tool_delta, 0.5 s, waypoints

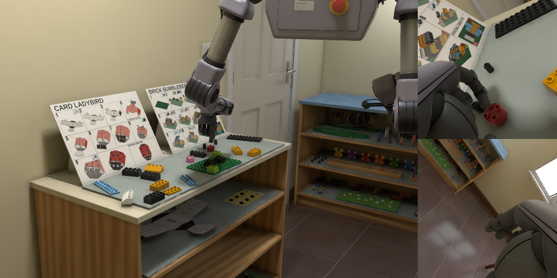R 685 390 1586, 31 95 -8, 56 -11 82, 96, tips 15 -12 123, 26 105 124, 5 106 125, -16 106 122, -40 102 103. L 18 502 1876, 1 100 0, 4 0 -100, 19, tips 15 -23 108, 23 -70 109, 5 -44 72, -11 -41 63, -27 -38 58. Base. Camera 1361, 0 25 97, 100 -1 0

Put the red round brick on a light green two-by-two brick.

R500500500t500500500 L495470507500499478501t501500501i500500500m500500502r500502502l500500502
